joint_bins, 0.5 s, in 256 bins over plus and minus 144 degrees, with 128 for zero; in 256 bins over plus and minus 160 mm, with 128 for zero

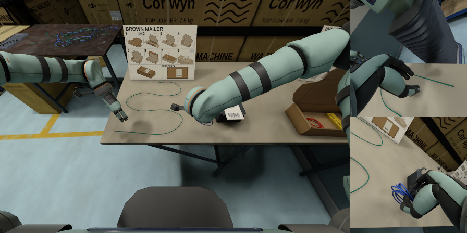R joints 107 45 -103 126 96 -103 169, 414 -100 1005, 1 0 -100, 89 -46 1, 0, tips 15 31 90, 16 44 92, 6 38 53. L joints 98 64 -115 87 -54 81 42, 438 240 969, 0 0 -100, 64 77 0, 24, tips 13 -21 104, 17 -58 106, 3 -58 105. Torso joints 294. Base. Head 0 49. Camera 110 1 1414, 60 0 -80, 0 -100 0

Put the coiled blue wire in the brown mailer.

131 146 128 134 131 128 120 1 128 128 128 128 128 128 128 128 128 128 128 128 128 128 128 128 75 128 128 128 128 128 128 128 128 128 128 128 128 128 128 128
